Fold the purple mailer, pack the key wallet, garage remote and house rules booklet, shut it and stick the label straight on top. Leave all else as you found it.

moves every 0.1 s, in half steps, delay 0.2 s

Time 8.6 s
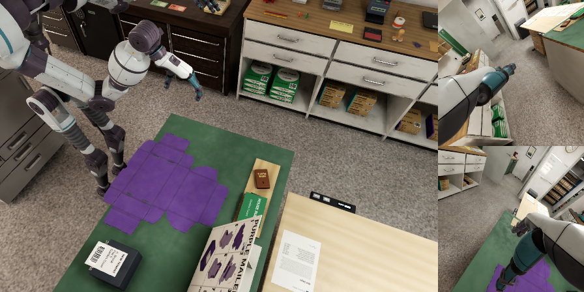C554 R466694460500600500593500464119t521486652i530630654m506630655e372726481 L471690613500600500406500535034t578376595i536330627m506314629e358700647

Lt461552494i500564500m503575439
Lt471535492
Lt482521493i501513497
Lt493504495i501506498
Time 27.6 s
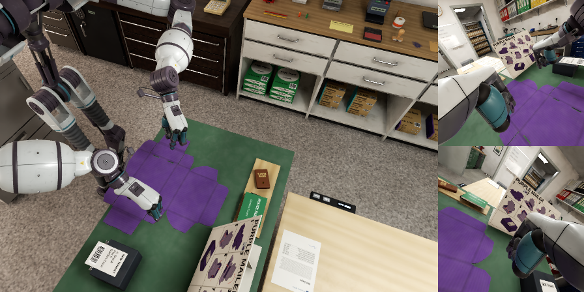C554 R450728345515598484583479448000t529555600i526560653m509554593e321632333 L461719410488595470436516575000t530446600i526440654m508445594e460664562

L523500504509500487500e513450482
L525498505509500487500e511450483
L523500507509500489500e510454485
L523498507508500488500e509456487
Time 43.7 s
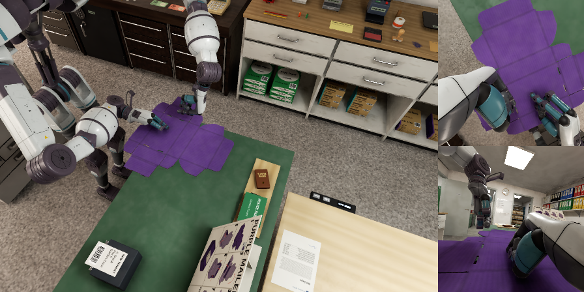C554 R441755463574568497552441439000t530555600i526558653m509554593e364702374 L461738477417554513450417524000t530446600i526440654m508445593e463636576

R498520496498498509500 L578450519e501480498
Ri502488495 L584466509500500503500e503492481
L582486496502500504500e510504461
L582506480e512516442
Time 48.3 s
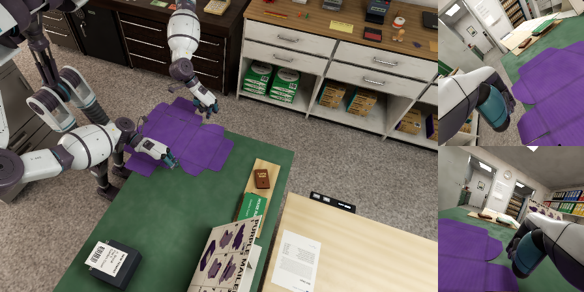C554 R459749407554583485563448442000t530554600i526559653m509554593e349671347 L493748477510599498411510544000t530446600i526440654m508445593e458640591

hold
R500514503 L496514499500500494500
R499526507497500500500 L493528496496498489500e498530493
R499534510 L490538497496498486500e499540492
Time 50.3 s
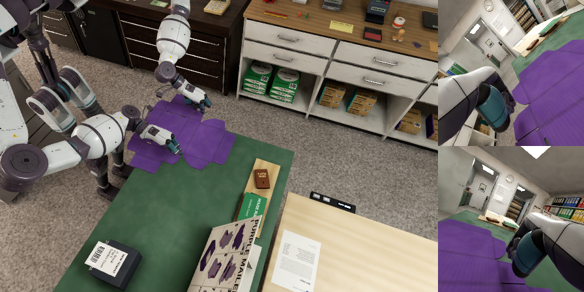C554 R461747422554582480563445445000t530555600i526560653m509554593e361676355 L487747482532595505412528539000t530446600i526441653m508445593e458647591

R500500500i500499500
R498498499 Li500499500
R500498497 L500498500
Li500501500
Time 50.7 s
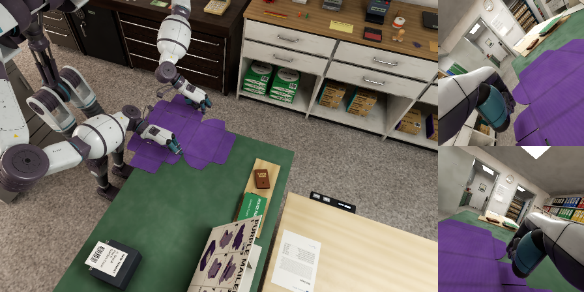C554 R462747422554582480563445445000t530554600i526560654m509554593e361676355 L487747482532595505412528539000t530446600i526440653m508445593e458647591

Li500502500
Li500501500
hold
R493500518501498498500 L510506503502498507500
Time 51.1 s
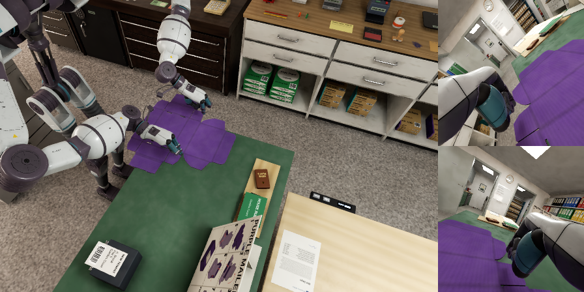C554 R462747422554582480563445445000t530555600i526560654m509554593e361676355 L487747482532595505412528539000t530446600i526441653m508445593e458646591

R480500548506498500500 L533516510503498521500e502478504
R469500573507496501500 L551520514503498534500e503466505
R467500582507496501500 L560520516503498537500e503464503
R468502581506496500500 L557522517502496538500e504472495
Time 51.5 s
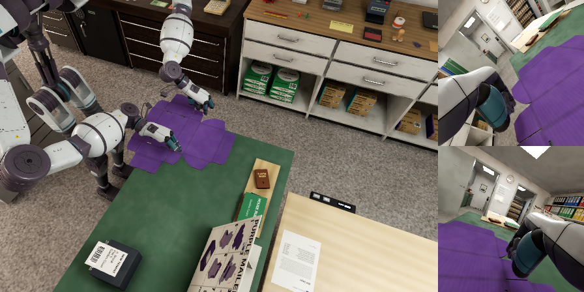C554 R460747426555582482563446445000t530555600i526560654m509554593e361678356 L489748483526596506410522539000t530446600i526440654m508445593e458645591

R467500579507496498500 L556522514502494538500e506474487
R465502578507496498500 L553524511502494538500e509478477
R468502575507496498500 L552522510501494535500e512484468
R469504573505496497500 L552522510501492535500e513492463
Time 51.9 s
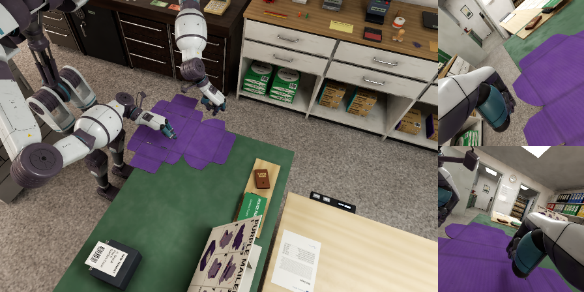C554 R452746445555582489565449444000t530555600i526560654m509554593e365684362 L502754487496600508407493536000t530446600i526440654m508445593e459639590

R472504570507496495500 L550522506501492535500e512502458
R473506566507496495500 L546522502500492537500e512516455
R476506559505496494500 L538520495501490535500e509528452
R481506541504498495500 L526516494501492527500e507528461
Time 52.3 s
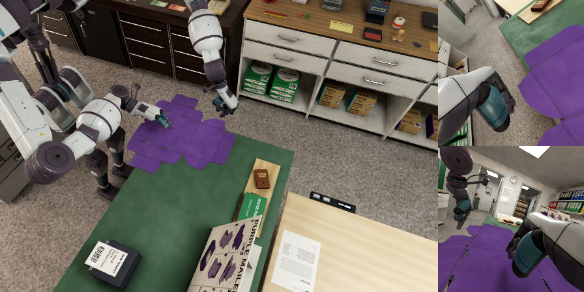C554 R446747460558581494565450443000t530555600i526560654m509554593e369691369 L511759488470595509410469531000t530446600i526440654m508445593e461637582

R492504519 L511506493500496513500
hold
L499500502500500500500
L497502503
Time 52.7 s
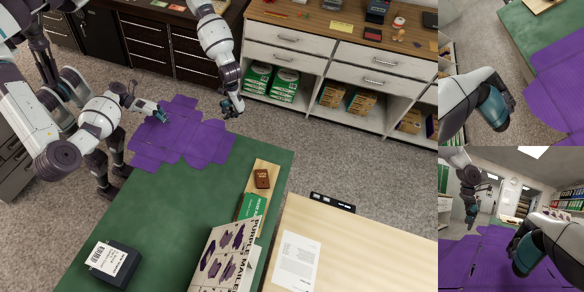C554 R443748467560580496564449443000t530555600i526560654m509554593e371696375 L515761487455589507415455527000t530446600i526440654m508445593e463642575

R500500500 L499502502
R500506500501500498500 L498502490500498506500
R498516499501500496500 L495504472500494518500
R497528497502500494500e492508504 L488506458502492528500
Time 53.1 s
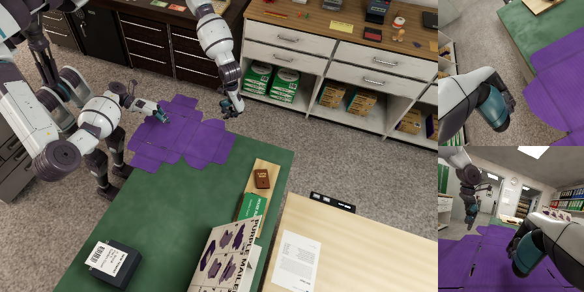C554 R443748468560580497564449443000t530555600i526560654m509554593e371696375 L515761488455589507415455527000t530446600i526440654m508445593e463642575

R498530496504500493500e490508502 L489504454503490531500
R498528496504498493500e490510502 L490502453500490531500
R494530498502498494500e489514501 L488506456500488531500
R497522497502500494500e490512502 L489484467501488533500
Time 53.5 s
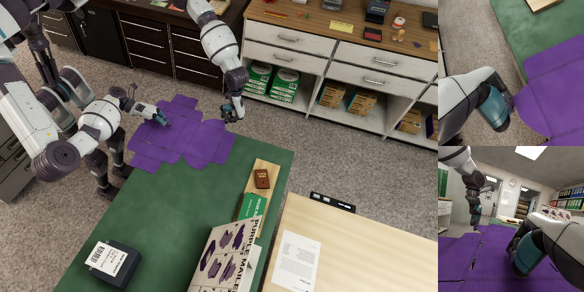C554 R443753467564577498562447442000t530555600i526560654m509554593e369698375 L512761479438578504424439522000t530446600i526440654m508445593e463647565

R500516497 L499440483503486534500
L498416499503486537500
R503516497500500500500i500498499 L491410508503488537500i500501500e505480491
L477412515505492538500e506474502
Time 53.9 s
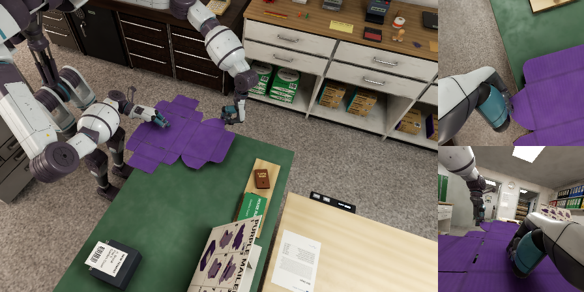C554 R442755467567574499560446441000t530555600i526561654m509554593e367700375 L509756474423564499437424516000t530446600i526440654m508445593e463653555

Ri500497499 L463412519507494535500e504472514
R503516497500502503500 L448422521507498529500e503472537
R504514495500502500500i501495499 L437426525506502521500i500503499e502464557
L424444530504506514500e499464572
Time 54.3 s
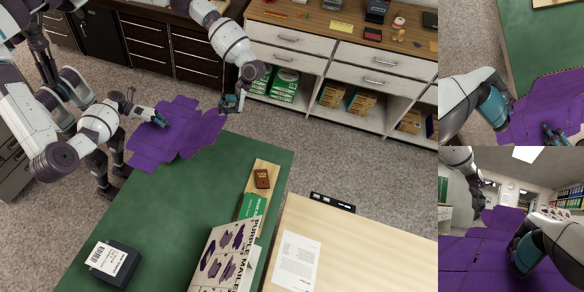C554 R442755467568574500559445441000t530555600i525562654m509554593e367700375 L502735476409540494459409509000t530446600i526439654m508445593e464648556

R503514497 L418452532502506507500e494460581
R503514497499502502500i500496499 L415464533503506503500e490466580
L416478531502506501500e487474571
R501514498500502500500 L424500519502506501500
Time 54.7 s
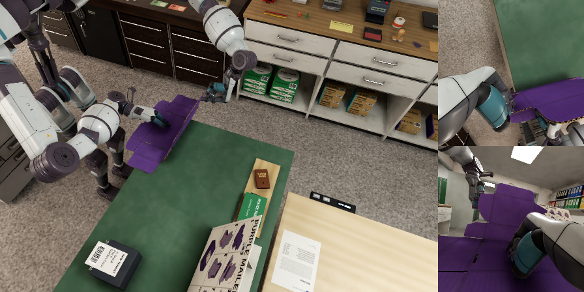C554 R442755467569573499558444441000t530554600i526560654m509554593e367700376 L486723482406534498466406508000t530446600i526440654m508445593e464640570

Ri501495498 L435520503500506500500
R503514497500502500500 L442542485501506498500
R504514495500504500500i501494498 L445552475501504498500
R504514498500504500500i500493498 L455560472500504497500e503522481
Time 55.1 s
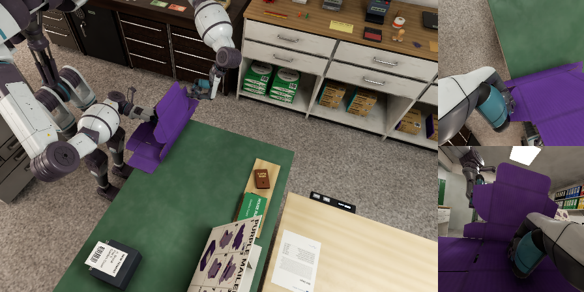C554 R442755467570572498557443440000t530555600i526562654m509554593e367701376 L470724486406535502466406509000t530446600i526441653m508445593e462637581

R503514497501504498500e488518508 L467568480500504497500e504526477
R503516497502506494500e478528510 L485568487500504497500e502528476
R501516498501508490500i501494498e474536518 L499562492501504496500
R501516498499508492500e480532520 L504546495i500499500
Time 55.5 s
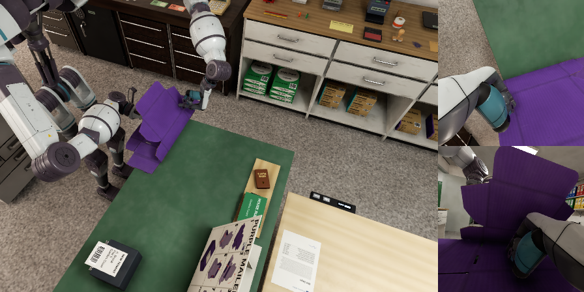C554 R442755467572570497553442438000t530554600i526560654m509554593e366703378 L462737481407536505464407509000t530446600i526442653m508445593e462643577

L504524498500500497500
R503514497500502500500
Ri501493498
Li499497501
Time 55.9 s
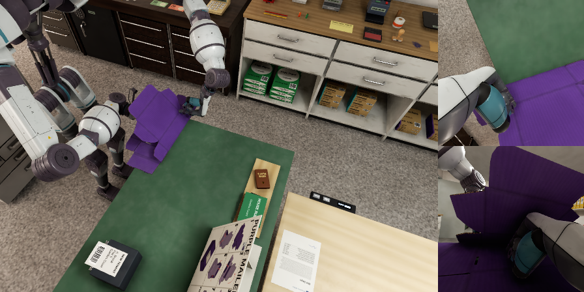C554 R442755467576565494547439436000t530554600i526560654m509554593e362708380 L462745480408538507463408510000t530447600i526442653m508445593e462647573

hold
Li499497501
Ri501492497 Li499497501
hold
Li499496501
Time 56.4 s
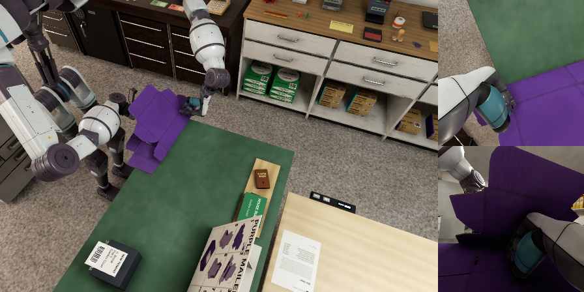C554 R442755467576565494547439436000t530555600i526561654m509554593e362709381 L462745480408538506463408510000t530446600i526442653m508445593e462647574

hold
hold
hold
Ri501491497 Li499495501
hold
hold
Li499494502
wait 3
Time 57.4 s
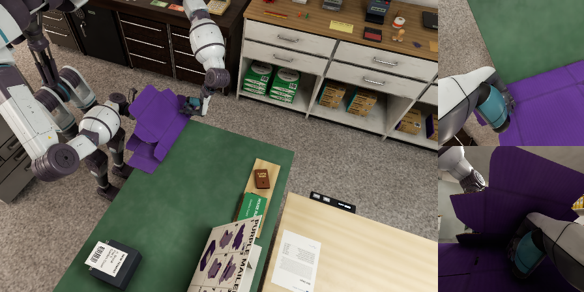C554 R442755467576565494547439436000t530554600i526560654m509554593e362709381 L462745480408538506463408510000t530447600i526442653m508445593e462647574

Li499494501
hold
hold
hold
Li499493502
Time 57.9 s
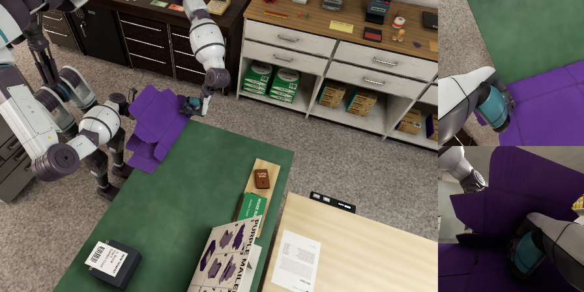C554 R442755467576565494547439436000t530554600i526560654m509554593e362709381 L462745480408538506463408510000t530446600i526441654m508445593e462647574

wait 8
Li498493501
R503512497499498507500 L502484501
R503512497500494513500 L503448505500502497500
R503510497500492516500 L513422509i499494501
R503512497498494514500 L528422513500504497500e501452517
R501512498499496510500 L547438516501504498500
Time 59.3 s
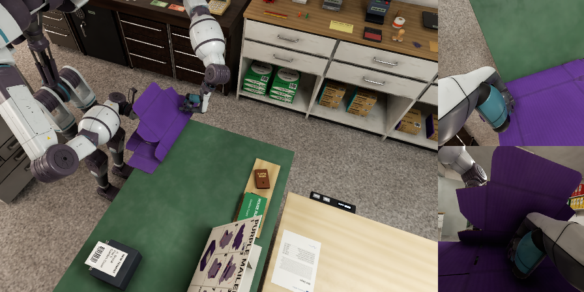C554 R442755467573568496551441437000t530554600i526560654m509554593e362708379 L463738481408539507461408510000t530446600i525438654m508445593e462644576

R501514498499498507500 L569446514
L581458506501502498500
R501514498499498504500 L580476495i500499500
L580496484500502497500i500501500e510502445
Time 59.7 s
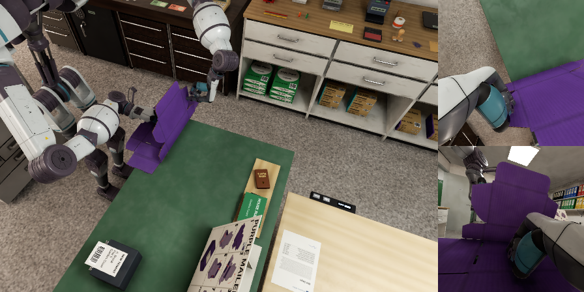C554 R442755467570571497555443439000t530554600i526560654m509554593e363705377 L471726484409541509460409510000t530446600i525438654m508445593e463636578

L580514474e510512430
L563516475i500501500e506514437
L532516487501502498500e503512466
Le502502491
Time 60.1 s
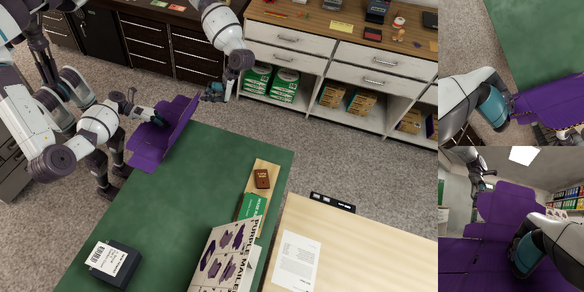C554 R442755467570571497556443440000t530554600i526559654m509554593e363705377 L490723481410542509459410511000t530446600i526439654m508445593e464637568

hold
Ri501493497 L500502500500500500500
R503506497500496506500 L503498505500504500500
R501492496502492510500i501493497 L506494518500514500500
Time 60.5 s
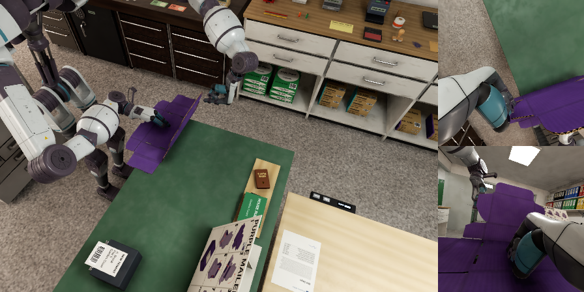C554 R442755467570571497556443440000t530554600i526560654m509554593e362705377 L492724480410543510458410511000t530446600i526440654m508445593e465638564

R501478496502488513500i500495498e503466469 L507490529500520497500
R500466497501486511500i500495498e506458465 L507488532500522497500
R507468495502484513500i500499500e503450463 L501486535500526497500
R513478488503480515500i500501501e496444455 L496482539500532497500
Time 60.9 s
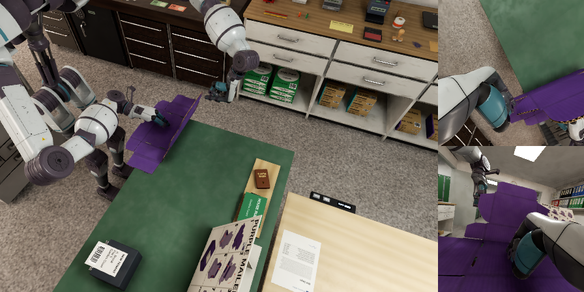C554 R443752467566575502563447443000t530553600i526557653m509554593e362702373 L493723484412544519458410515000t530446600i526440654m508445593e465637565

R518488481502476520500e495436451 L489478538500538497500
R518500479502476523500i500502501e493434449 L483480535500540497500
R518504476503474524500e492432451 L477476530500540497500
R513506472501474524500e492430454 L472476526500538497500
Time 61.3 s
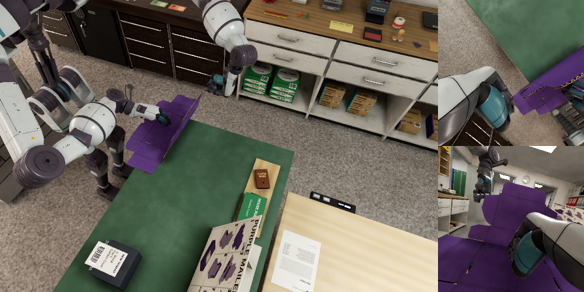C554 R445748465557581510574454452000t530554600i526558653m509554593e363690365 L492719492419546536460411524000t530446600i526440654m508445593e465633567

R507508470498474527500i500499500 L465480523500538497500
R506504468497474529500 L462478517500540497500
R500500469497474529500i500499500 L456482512498538499500e497474513
R495500469494474529500 L453488510498536499500
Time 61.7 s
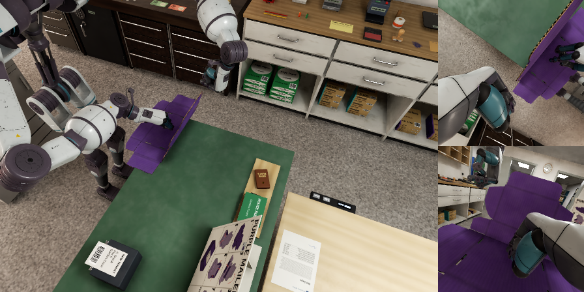C554 R447750460537591519590469469000t530555600i526560654m509554593e362677356 L487714499436549559467413536000t530446600i526440654m508445593e464627572

R489496470491474529500e511414475 L452490504498536499500
R489492473491472529500e517410483 L450492500498536499500
R488492474491472529500e520410488 L451496495498534499500
R488492474490474528500e528412495 L450500494500532500500
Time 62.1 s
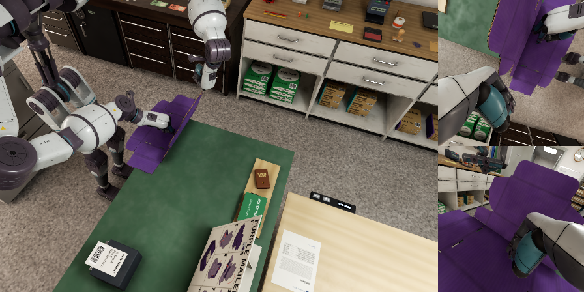C554 R444750454516597519598487488000t530555600i526560654m509554593e362661350 L478711502455551573476414545000t530446600i526440654m508445593e463623574

R488492474488474527500 L450504491500530500500
R491490477487472528500 L449506489500530500500
R493490478485472527500 L451508487498530499500
R495490478486472525500e535432517 L449512486498530499500
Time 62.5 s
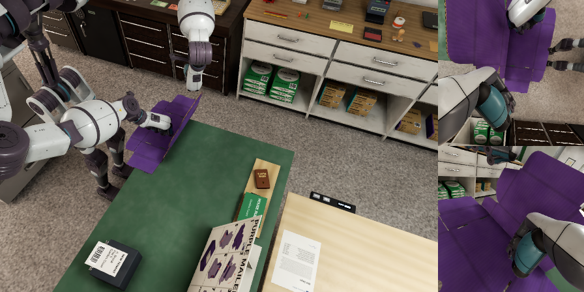C554 R441749448494599512600505507000t530555600i526560654m509554593e367644348 L468711501474551582486414549000t530446600i526440654m508445593e463621574

R495494478488470524500e528452516 L448516484500528500500
R494496479488470524500e522470514 L447516482501528498500
R497496479489468522500e521478515 L447518482500530497500
R497498479489468522500e518494513 L446522480498532499500
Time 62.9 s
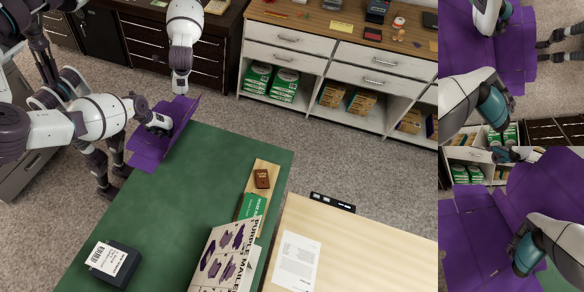C554 R439747443477597499594523527000t530555600i526560654m509554593e373630351 L458713498492552585496414551000t530446600i526440654m508445593e464621570

R497500479490468521500e517500511 L443526481498532499500
R494506479493466520500e520498514 L440532478500532500500
R498506480494466519500 L438534477500534500500
R503506484497464516500 L435538474498536499500
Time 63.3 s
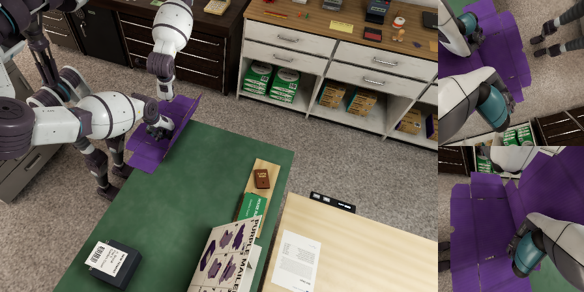C554 R437747438465592485581538545000t530555600i526560654m509554593e377628353 L447718493513552585507414551000t530446600i526440654m508445593e465622562

R505508494497464513500 L433544474498536499500e502520433
R509504505498464509500 L431548473498538499500
R514500514500464506500 L434550473498538499500
R517496523504464501500 L437554473498538499500
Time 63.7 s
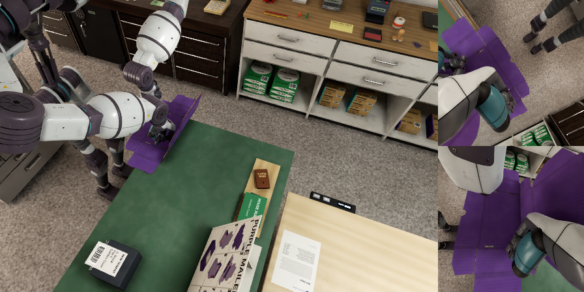C554 R437748435461588473562547562000t530555600i526560654m509554593e381627357 L435727488535551578519414548000t530446600i526440654m508445593e466626550

R518492531508466499500e523504519 L438556471500538497500
R517490535511468496500 L441556471500540497500
R515490539512468495500 L444558471498540499500e483576446
R510492540516470493500 L446558470498540499500e482608472
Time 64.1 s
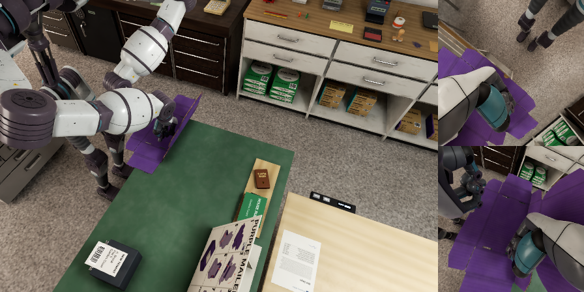C554 R440747440467588467546546576000t530555600i526560654m509554593e387629361 L424737482554550567528414542000t530446600i526440654m508445593e464634533

R511494543519470493500 L450558476498538499500e478618486
R511496543522470490500 L455556475497538497500e475602486
R512498542523472488500 L463552476497538497500e475580484
R507504538524474487500 L467550477498538499500e478568486
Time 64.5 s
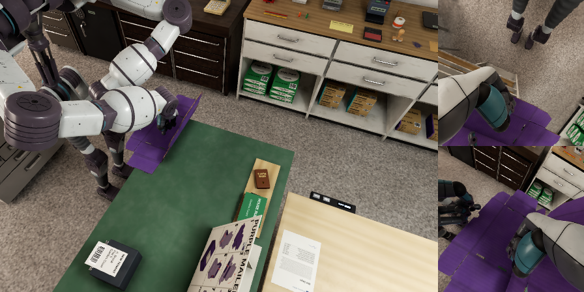C554 R444745449480594472527533591000t530555600i526560654m509554593e388632362 L413750474573550547538413532000t530446600i526440654m508445593e460653524

R507508532526476485500 L475544476498536499500e480562496
R506508526527476484500 L484536479498532499500e481556507
R504508520522482487500 L492526485498524499500e487540510
R502506510 L497514495498514499500e494520508
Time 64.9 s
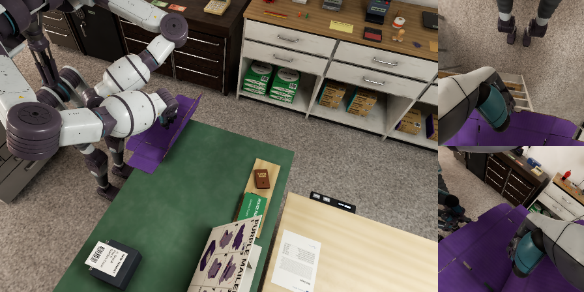C554 R446746457492598484513517598000t530555600i526560654m509554593e386640361 L407759469582549529544413523000t530446600i526440654m508445593e455668522

R502504504504498498500
R502500501
hold
R496506499504498495500 L503500500500502500500
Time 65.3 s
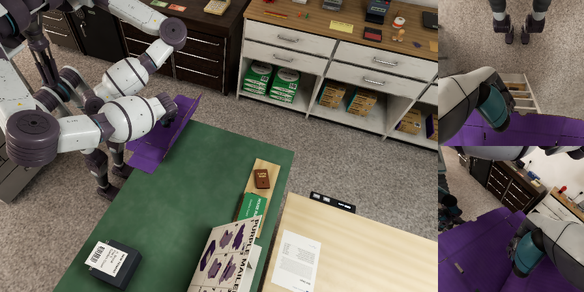C554 R447747460499600494505506600000t530555600i526560654m509554593e383646359 L407762467586548519545413518000t530446600i526440654m508445593e454673523

R493518499513494488500 L510498498500510500500e502500513
R491528498521492481500 L515498497503516500500e505504522
R491530498524492481500 L518498497503518500500e505504525
R491528498524492481500 L520496496500516500500e506496521
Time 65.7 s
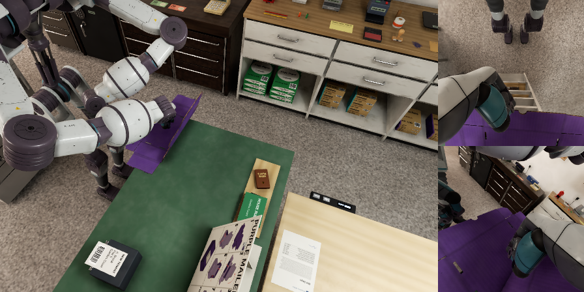C554 R447748460503600498504502600000t530555600i526560654m509554593e380649358 L408762466586548516546413517000t530446600i526440654m508445593e454673524

R491530498524492478500 L518496494498516499500e508486512
R493526496520494483500 L514484496501512498500e509480502
R495520496512494486500i500501500 L507462498507502501500
R497520500504494493500 L510446495509494502500
